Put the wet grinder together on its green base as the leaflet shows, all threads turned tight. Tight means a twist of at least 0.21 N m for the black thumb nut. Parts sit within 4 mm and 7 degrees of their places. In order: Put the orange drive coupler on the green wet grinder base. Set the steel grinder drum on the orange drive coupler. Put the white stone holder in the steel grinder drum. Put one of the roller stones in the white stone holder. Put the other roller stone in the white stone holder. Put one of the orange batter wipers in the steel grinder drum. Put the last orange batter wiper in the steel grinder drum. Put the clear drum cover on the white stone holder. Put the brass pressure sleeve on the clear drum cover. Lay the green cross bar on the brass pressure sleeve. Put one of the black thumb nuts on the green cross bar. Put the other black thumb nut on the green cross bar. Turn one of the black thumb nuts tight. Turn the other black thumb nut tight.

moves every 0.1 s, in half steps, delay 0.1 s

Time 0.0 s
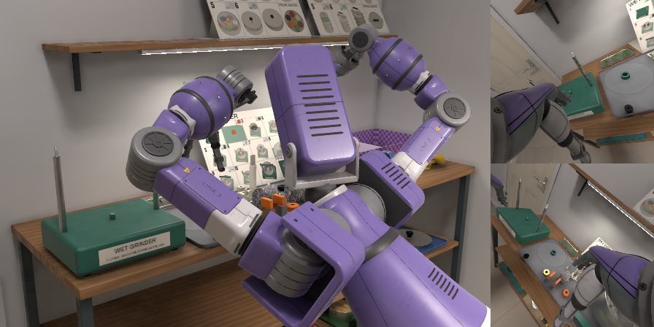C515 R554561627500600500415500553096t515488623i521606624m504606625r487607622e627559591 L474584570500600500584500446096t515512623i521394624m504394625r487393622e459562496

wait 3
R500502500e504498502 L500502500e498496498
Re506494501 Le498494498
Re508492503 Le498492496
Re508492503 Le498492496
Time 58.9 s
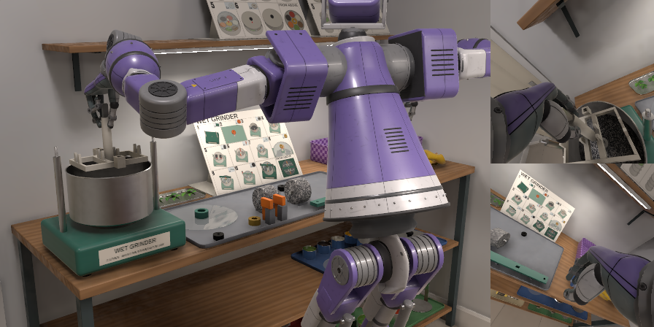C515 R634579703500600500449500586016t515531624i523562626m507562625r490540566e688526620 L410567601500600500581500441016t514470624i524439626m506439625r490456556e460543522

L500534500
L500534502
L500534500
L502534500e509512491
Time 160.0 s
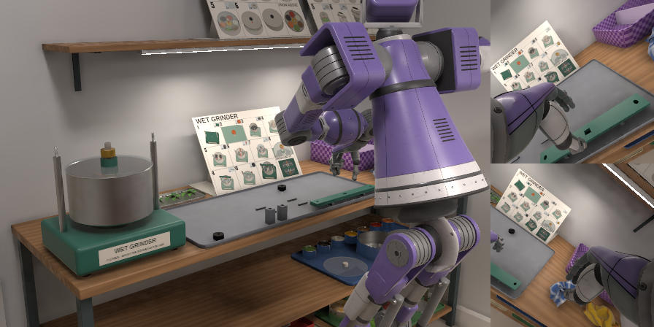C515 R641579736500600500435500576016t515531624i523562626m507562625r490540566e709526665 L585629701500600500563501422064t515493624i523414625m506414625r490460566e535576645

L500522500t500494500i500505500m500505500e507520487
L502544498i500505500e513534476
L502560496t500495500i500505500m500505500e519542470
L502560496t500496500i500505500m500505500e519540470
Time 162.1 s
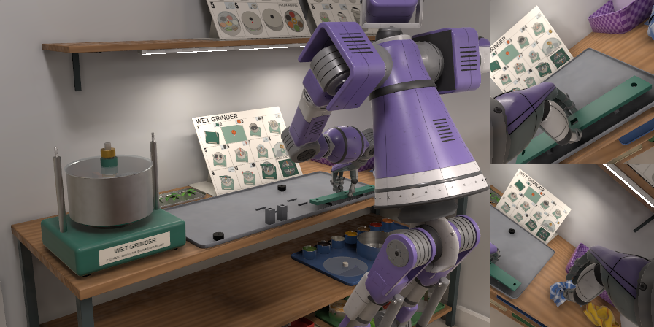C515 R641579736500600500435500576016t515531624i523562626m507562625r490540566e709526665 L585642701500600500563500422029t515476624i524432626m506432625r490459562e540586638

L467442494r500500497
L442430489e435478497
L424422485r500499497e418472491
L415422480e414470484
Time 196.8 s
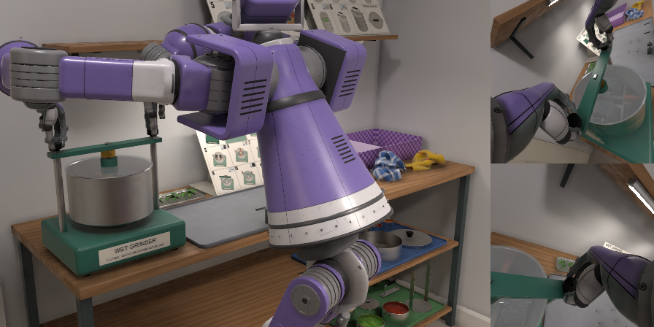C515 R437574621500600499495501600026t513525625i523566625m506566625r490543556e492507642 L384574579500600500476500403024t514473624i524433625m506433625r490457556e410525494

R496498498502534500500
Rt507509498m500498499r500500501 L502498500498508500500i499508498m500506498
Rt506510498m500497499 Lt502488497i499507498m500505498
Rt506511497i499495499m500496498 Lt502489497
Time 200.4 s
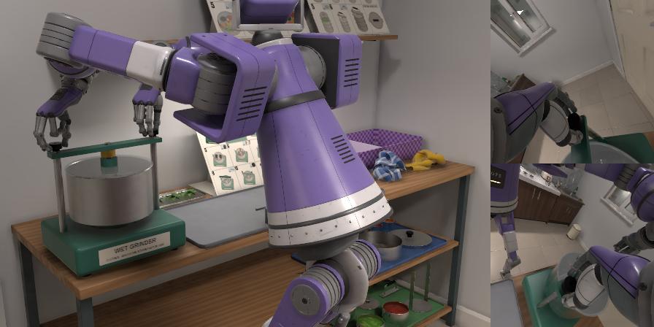C515 R436574621500600500474500404038t515520625i524572625m506573625r490540566e511529660 L384574579500600500553500585037t514479624i524427626m506427625r490460566e412510529

hold
Rt500505500i500496500m500496500 Lt501496500i500505500m500504500
R500500500502502500500t500506500i500495500m500495500 L500500500500502500500t501495500i500506500m500505500
R500500500502506500500t500506500 L500500500500506500500i500506500m500505500
R500498500500510500500t500502500i500498500 L500500500500510500500t500496500i500504500m500505500
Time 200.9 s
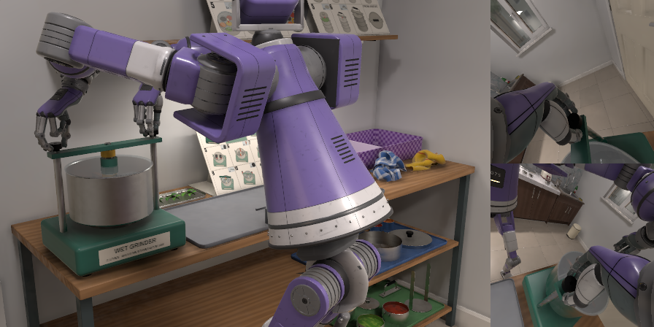C515 R436574621500600501471501404028t515525625i524569625m506568625r490540566e511528660 L384574579500600500556500583028t515475624i524432626m506432625r490460566e412510529

R500500500500522500500t501506498i500498499m500498499r500500499 L500500500500522500500t499500500i500502500m500501500
R500500500500538500500t502514496i499494498m500495498r500500497 L500500500500538500500t500493499i499505499m500503499r500500499
R500500500500568500500t503521494i499491498m500492497 L500500498500568500500t501486496i499508497m500505497r500500497e498482448
R500498500500592500500i499490497r500500497 L500500500502594500500t501484495i499509497m500506497
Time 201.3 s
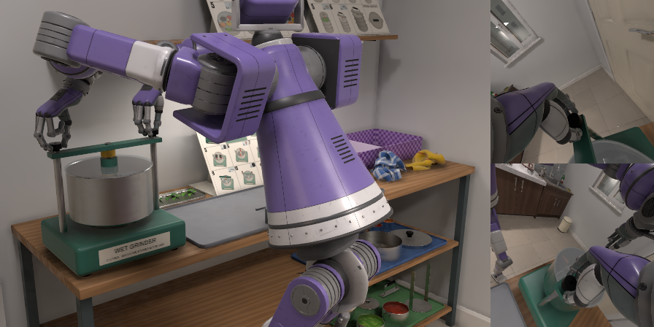C515 R436574622501600501447501415024t514528624i524568625m506566624r490540564e517527662 L384574579500600500575500566025t515474624i524434626m506433625r490460565e411509523

R500498498500600502500t503517495i499490498r500500497e554446514 L500498500502600500500t501484496i499510498m500508498r500500497
R500498496498594502500t503518494i498489497m500494498 L500498498500592500500t501482495i498511497m500509497r500500497
R498498496498588502500t503518495i498491498m500495499r500500497 L500498500500586500500t501481495i498512497m499510497e503504419
R498498498500584500500t504517495i498492498m500496499r500500497 L500500500500584500500t501483495i498511497m499508497r500500497
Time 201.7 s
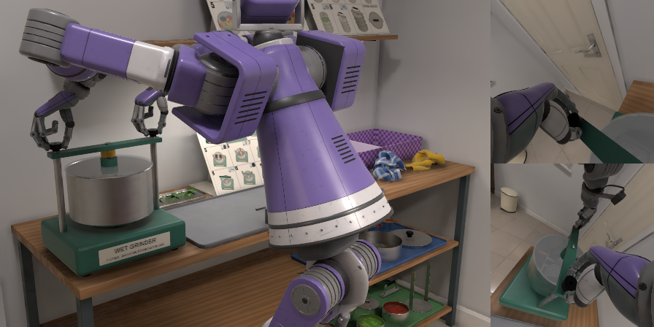C515 R437574622501600500406501466023t513527624i524566625m506564624r490540561e525517664 L384574579500600499600500504024t515473624i524434626m506434625r490460561e411509506

R498498498500586500500i499493499m500497499e483496494 L500498500502586498500t501485496i499509497r500500497
R496498498500592500500t505515496i499494499r500501497 L500500498502592498500t501487497i499508498m500506498
R496498498500600502500t505514497m500498499 L500500500502598498500t501489497r500499497
R496498498502602502500t505512497i499496498m500499499 L500500500502600500500t501490497i499507498m501505498e512522444
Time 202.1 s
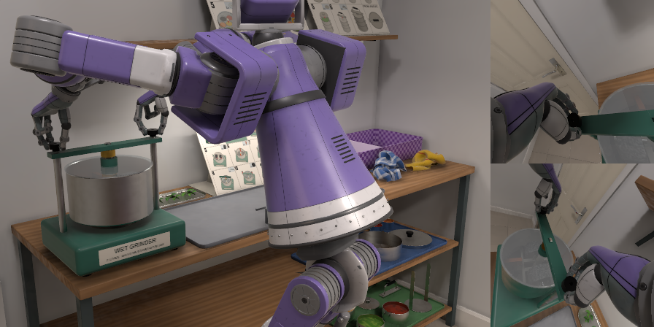C515 R437574622501600499404501529024t513526624i524566625m506564624r490541557e519515662 L384574579500600499582499443024t515473624i524434626m506434625r490459558e413513491

R494498499502594502500i499497499r500501499 L500500498502592500500
R494498499502588500500t506512497m500500499 L500500500500586500500t501491498r500499499
R494496499502588500500t507515496i499496499m500499499r500502499e424482452 L500498500500584498500t501489497m500506498
R494498499502588500500t507519495i499495499m500497499e425478446 L500498500500586498500t501487497i498509498m500507498r500498499e491536509
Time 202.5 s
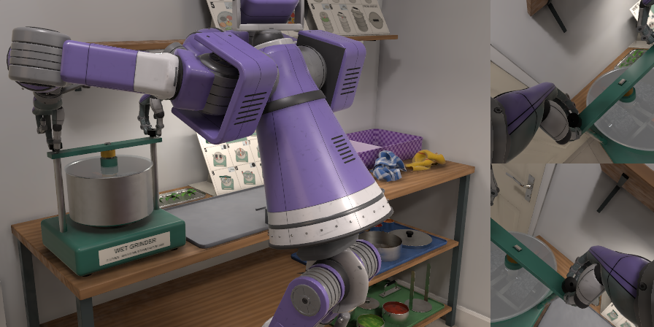C515 R437574621500600499446500584025t512526624i523566625m506565624r490543556e505514655 L384574579500600499527499404024t515473624i524434625m506433625r490458556e414516486

R494498499502588500500t507521494i499494498m500496499e431476444 L500498500502588498500t502486497e485552524
R494498501502598498500t508521494i500493498m500495499e432470433 L500500500502598500500
R494496501502608498500e436474431 L500500500500606500500t502487497i499508498
R494496501502580500500t509520495e454486449 L500500500500578500500t502489497i499507498m500505498e483520560
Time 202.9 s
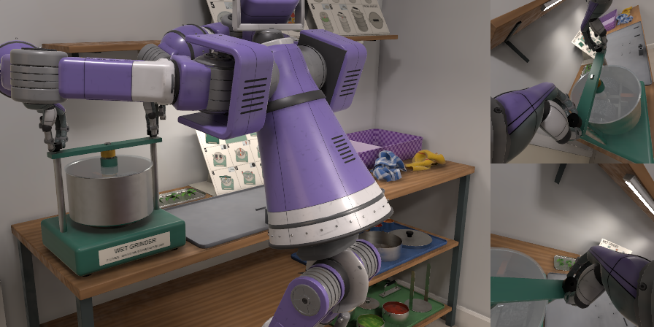C515 R437574621500600500502500600024t512526624i524566625m505565624r490544555e492508642 L384574579500600500469500405024t515473624i524434626m506433625r490457556e411524494

R494496501502538500500t509519495 L502500500500538498500t501491498i499506498
Rt509518495i499494498 L502498500t501492498m500503499
Rt509517495m500496498 Lt501492498i499504499
Rt508514497i499495499m500496499 Lt502493498
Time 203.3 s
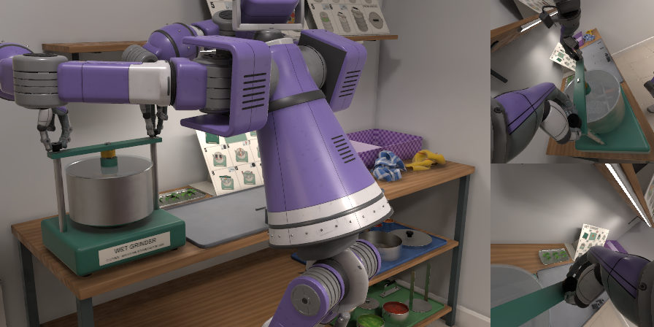C515 R437574621500600500518500598024t512527624i524566625m505566624r490544555e490508639 L384574579501600500453500412025t514474624i523434625m506434625r490457556e409526498

R494498503500498500500t503506499i500498500m500498500 L500500500500498500500t501497500i500501500m500501500
R494498503500494500500t500499500i501500500m501500500 L500500500500494500500t500500501i501500500m500499500
R494498503500482500500t500499500i500501500m500501500 L500500500500480500500t500501500i500499500
R494498503500468500500t501499500i500502500m500502500 L500500498498464502500t500501500i500498500m500498500
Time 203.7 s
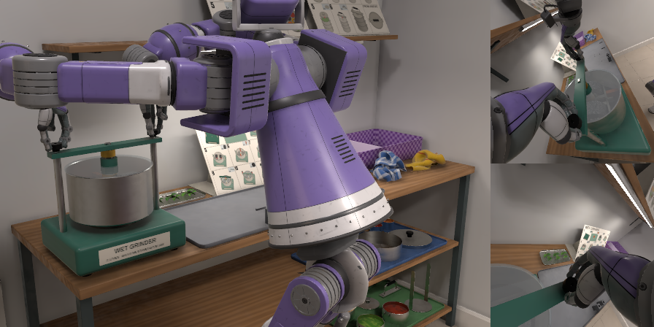C515 R436574621500600500513500599028t510524624i524567625m506567625r490544555e490507640 L384574579501600500458501409027t514476625i524434626m506432625r490457556e410526497

R498498500500442498500t501499500i500503500m500502500 L500502498498442502500t501502499i499497500m500497500
R500500500500420498500t502497500i500504500m500504500e547486539 L500500498500418500500t501504500i500494500m500495500
R502500500500408498500i500502500 L500500500500408500500i500494500r500502505
R502500502500406500500t501497500e568492551 L500498502502406500500i500496500r500501505e514476466
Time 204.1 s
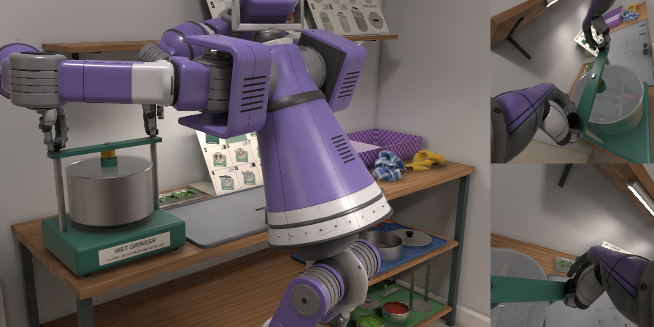C515 R436574621500600501464500593034t512521624i524571625m505570625r490544555e498505647 L384574579501600499508499400036t514479625i524428626m506428625r490457556e413524487

R502500502498408500500t500499500 L500500502500408500500i500499500r500501505
R502500502498408500500t501499500i500501500r500498504 L502500500500408500500r500501505
R500500500500404500500t502500500i500502500m501501500r500499505e576514548 L500500500500404500500r500501505e494500519
R500500502500404500500r500499505 L498498502500404502500t500499500r500501504
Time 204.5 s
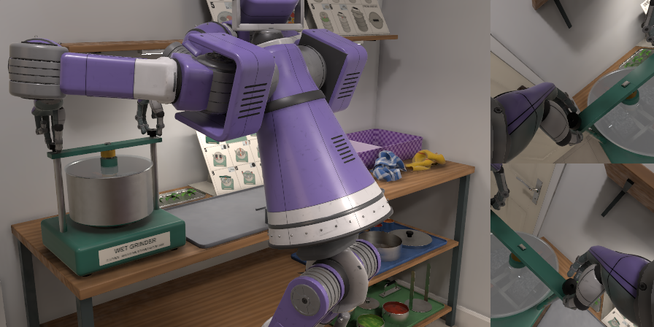C515 R436574621500600501410500543037t513520624i524572625m506572625r490542559e513507657 L384574579501600500573499432038t515480625i524427626m506427625r490459564e413521486

R500500502500400498500r500499506 L498500502500398502500
R500502502498402498500m500501500e549510521 L500500502500400502500r500501501
R500502502498408500500t501500500r500499504 L500500502498406500500
R498498502498416500500r500499502 L500500500498416500500e489478580
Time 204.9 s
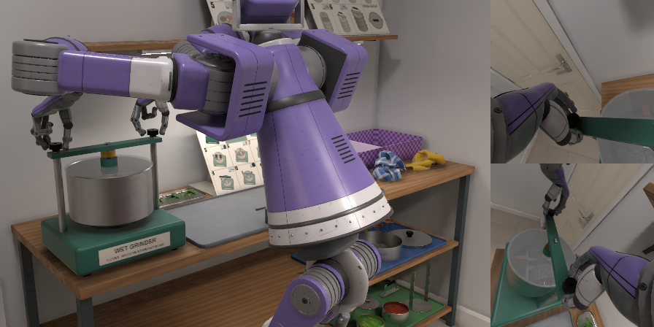C515 R436574621501600501401501485037t514520624i524572625m506573625r490541564e524509662 L384574579500600501599500484037t515479625i524427626m506427625r490460566e410520499

R498498500498418500500r500499502e504552514 L500502500498416498500
R498500500498414500500e489586513 L498500498498412500500
R500504502498408498500e470594505 L500502500498408498500e500490587
R500502502498400498500 L502500502498400498500e509470594
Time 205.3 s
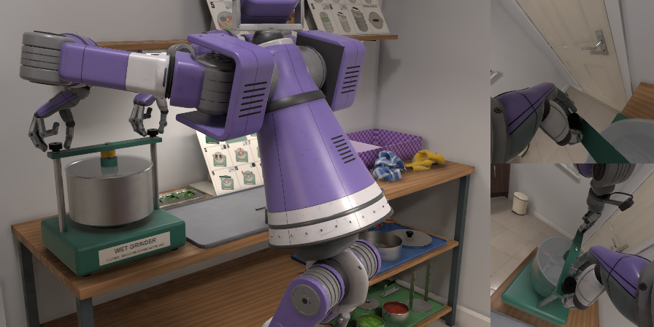C515 R436574622500600501427501431038t515520624i524572625m506573625r490540566e521523664 L384574579500600501590500544037t515479625i524427626m506427625r490460566e409517515

R500500500500392500500 L502502500498392498500e520452600
R500498498498416500500 L500498500498416500500e521456578
R500500498498458500500 L500498500498458500500
hold
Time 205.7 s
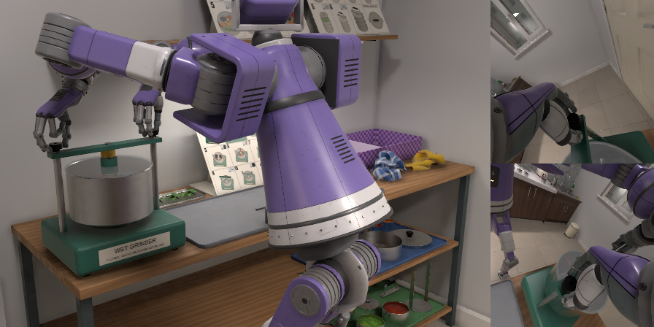C515 R436574622500600499473499404038t515520624i524572625m506573625r490540566e511529660 L384574579500600500554500584037t515479625i524427626m506427625r490460566e412510529

R502500498502498500500
hold
Rt500501500 Lt500498500i500502500m500501500
Rt500505500i500496500m500496500 Lt500494500i500506500m500505500
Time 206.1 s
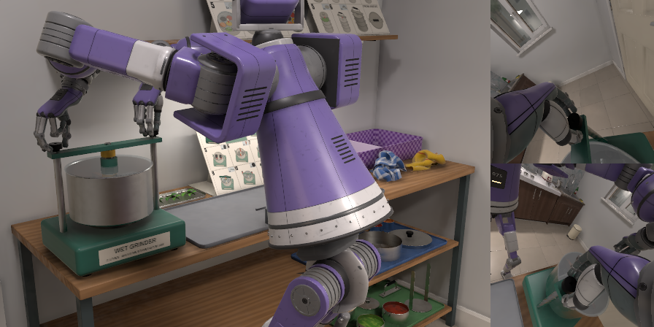C515 R436574621500600500474500403037t515521624i524572625m506573625r490540566e511529660 L384574579500600500553500585035t515478625i524428626m506428625r490460566e412510529

R498500500500502500500 L500500500500502500500i500506500
R500500500500506500500t500505500m500496500 L500500500500504500500t500495500i500506500m500505500
R500500500500508500500t500504500i500496500m500496500 L500500500500508500500t500497499i500502499m500501499
R500500500502518500500t500504499i500499500m500499500 L500500500500518500500t501490497i499505498m500504498r500500498
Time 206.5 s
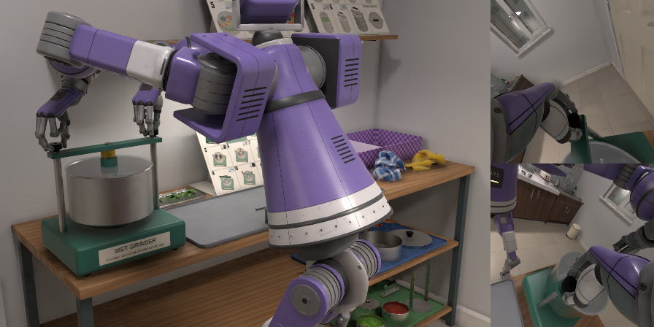C515 R436574621500600500470500405028t515525624i524568625m506568625r490540566e511529660 L384574579500600500557500582027t515474625i524432626m506432625r490460566e412510529

R500500500500532500500t501510498i499495499m500496499r500500497 L500500500500532500500t501484496i499507498m500506498r500500497
R500500500500558500500t502514496i499494498m500496498 L500498498500558500500t501484496i499508498m500506498
R500500500500588500500r500500497e559466521 L500498498500586500500t501483495i499509498m500507498r500500497e496486430
R500500500500598502500i499493499m500496499r500500497 L500498498502598500500t501487496i499507498m500505498r500500497
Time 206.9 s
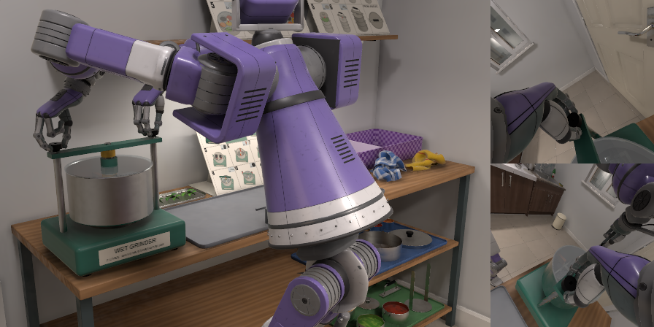C515 R436574622501600501430501429025t514527624i524568625m506566624r490540563e519525663 L384574579500600499588500547024t515472624i524433625m506433625r490460562e411508520

R500498498500594502500t502513497i499492499m500495499r500500497e539442506 L500498498502594500500
R498498498500588500500t503517496i498490498m500494499r500500497 L498498500502588500500t501486496i499508498m500506498r500500497
R498500498500588500500t504519495m500493498r500500497 L498498500500586500500t500485496i499509498
R498500498500586500500t504520494m500494498e492492497 L500498500500586500500t500487496i499507498m500505498r500499497e507514421
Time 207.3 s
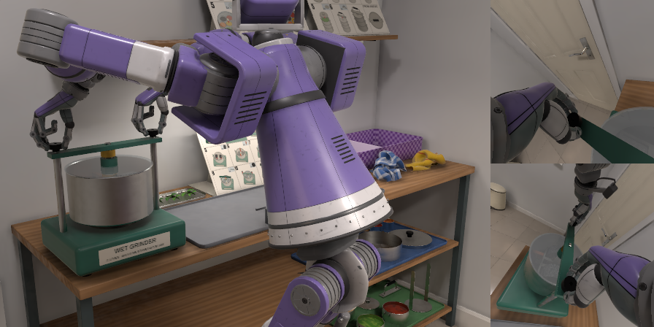C515 R437574622501600501403501476024t513526624i524566625m506564624r490540560e525515663 L384574579500600499600500494024t515472624i524433625m506433625r490460559e411510503

R498500498500588502500t504517495i499493498m500496498r500501497 L500498500502588500500t500490498i499506499m500504499
R496500498500598502500t505515496i499494498m500497499 L500498500502596498500
R496498498500602502500m500498499 L500498500502600498500t501487497i499507498m500506498r500499499e513520438
R496498498500598500500t506515497i499495499r500501499 L500500500500596500500t502486496i499508497
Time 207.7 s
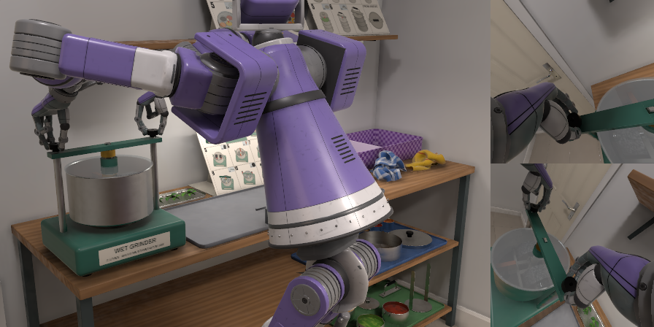C515 R437574622500600500412500547025t512526624i523566625m506564624r490541557e517515661 L384574579501600499570499428024t514472624i524433625m506432625r490459557e414514489

R496498498502592500500t506516496 L500500500502590500500t502487496r500499499
R496498498502588500500t507517496m500497499r500501499e422486453 L500498500502586500500t502488497i499507498m500506498r499499499
R494498499502586500500 L498498500502584500500t503487497e493528507
R494498499500586500500t507516496r499501499e432488447 L500498502500586500500t503485495i499508498m500507497e486544520
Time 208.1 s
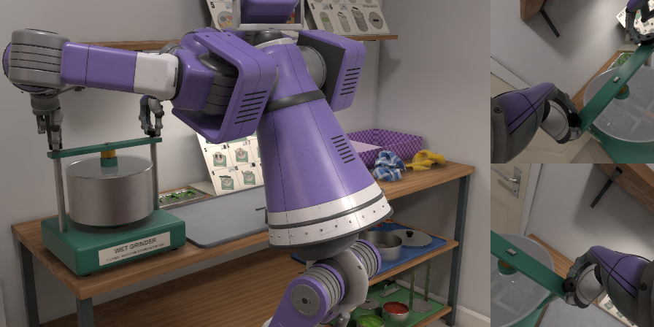C515 R437574621500600500449500586025t512526624i523566625m506565624r490542556e503512653 L384574579500600500524500403025t515472624i524433625m506433625r490457556e414518486

R494500499500594498500e432474437 L500498502500594500500r500499500e480554539
R494500501500606498500t508514497m500498499e431468427 L500500500500606500500t501484495i499510498m500508497
R494498501502592500500i500496499e446466434 L502498502502592498500t502483496
R494498501502550500500t509514497 L502498502502550498500t502481494i499511497m500509497
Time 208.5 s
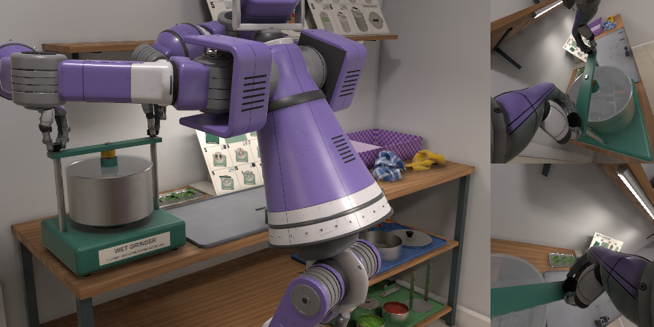C515 R437574621500600500512500599025t512526624i523566625m506565624r489543555e491507640 L384574579500600500459500409024t515473624i524434625m506433625r489457556e410526497

R496498500m500497499
Lt502482495i499508498m500507498
Lt502483496i498507498m500506498
Rt504507498i499498499m500498499 Lt501492498i499504499m500503499
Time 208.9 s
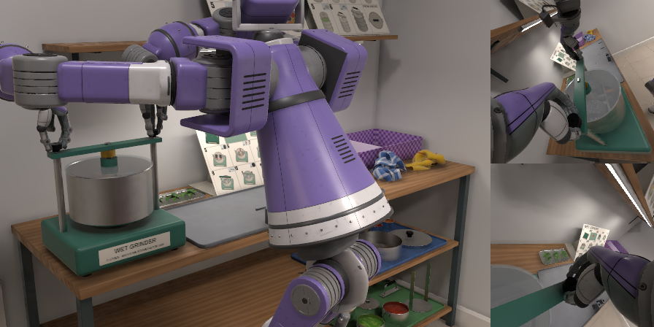C515 R437574621500600500518500598025t513526624i524566625m506566625r489543555e490506639 L384574579501600501453501411024t514473624i524434625m506433625r490457556e410526498

R494498503500496500500t499500500i500499500m501500500 L502498500498496500500t501500500i500501500m500500499
R494498503500486500500t500499500i500501500m500501500 L502498500498486500500t500501500i501499500m500499500
R496498502500472498500t500499500i500502500m500502500 L500498500498470500500t500501500i500498500m500498500
R500500500500450498500t501499500i500503500m500502500 L500500500498450502500t501501500i500497500m500498500
R502500500500426498500t501498500i500504500m500503500 L500502498498426502500t501502500i500497500m500497500
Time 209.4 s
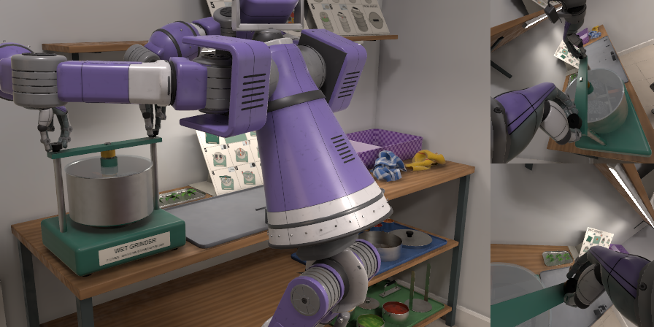C515 R436574622500600500504500600030t512523624i524567625m506568625r489543555e492505641 L384574579501600500467500406028t513476624i524433625m506432625r490457556e411525494

R502500500500412498500t501497500i500504500m500503500e558488548 L502502498500410500500t501504500i500496500m500497500
R502500500500406498500t500497500 L502498500502406500500
R502500500500408500500e570496550 L502498502502410500500t500502500m500498500r500502504
R502502502498408500500t501499500m500501500r500499504 L502502502500408500500r500501505
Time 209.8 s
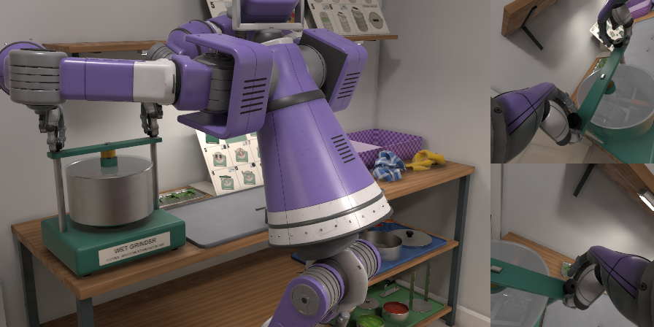C515 R436574621500600501439500580036t513520624i524572625m506571625r489543555e504504651 L384574579501600499534499406036t514479624i524428625m506428625r490457557e414522485

R500500502498406500500t502500500i500501500r500499505 L500500500500404500500r500501505
R500500502498404500500t502501500m500501500r500500506e575518544 L498498502500402500500t501500500r500501505
R502500502500406500500r501499506 L498500502500404500500i499499500r500501505
R502500500500406498500e555506524 L498500500498404502500r500501504
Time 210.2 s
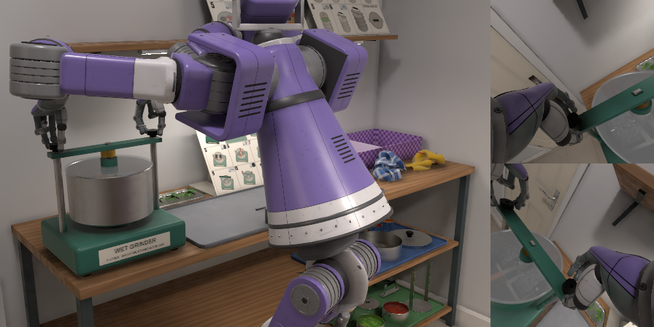C515 R436574621500600501403500525037t515520624i524573625m506572625r489542562e519507659 L384574579501600500585499447036t515479624i524428625m506428625r490459563e412520490

R500502500498408498500r501498504 L500500500498408502500
R498500502498414500500r500499502 L500500500498412500500
R498500502498418500500 L500502500498416498500e489490580
R498500502498416500500e496570515 L500502500498416498500
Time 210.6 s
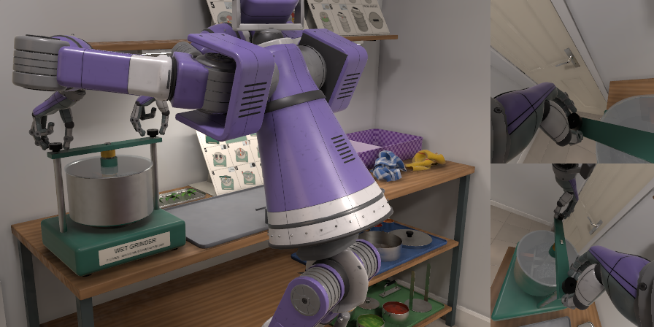C515 R437574621501600501404501471037t515521624i524573625m506572625r490540566e524511662 L384574579500600501600500499037t515479624i523427625m506428625r490459565e409518504

R498500500498412500500e481596512 L500500500498412500500
R500502502498408500500 L500502500498408498500e502484590
R500502500500398500500 L502504500498398498500e513460597
R498498500500398500500 L500498500498398498500e523446596
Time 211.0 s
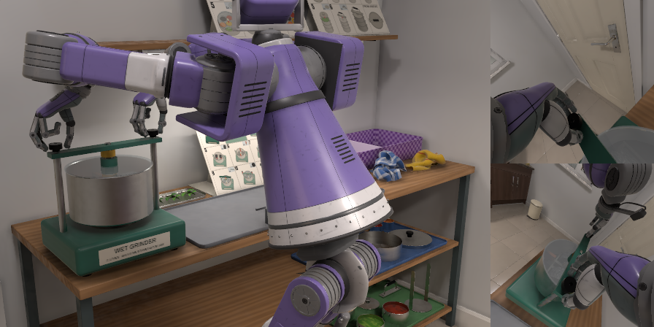C515 R436574622500600500447500415037t515521624i524573625m506572625r490540566e517526663 L384574579501600501576499565037t515479624i523427625m506428625r490459566e410514522

R500498498498434500500 L500496500498434500500
R500500498500472500500 L500498500498472500500
hold
hold
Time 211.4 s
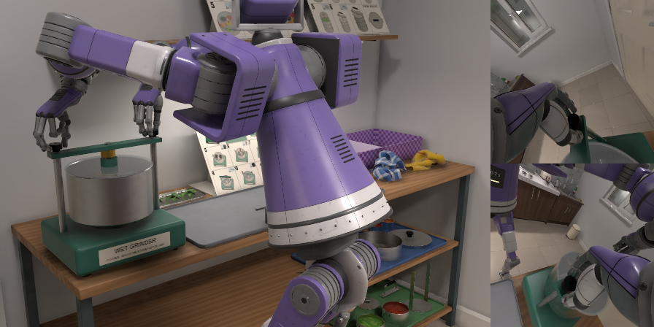C515 R436574621500600500474500403037t515521624i524573625m506572625r490540566e511528660 L384574579500600500553500585037t515479624i523427625m506428625r490459566e412510529

hold
Rt500501500 Lt500499500
Rt500505500i500496500m500496500 L500500500t500495500i500505500m500504500
R500500500500502500500 L500500500500502500500
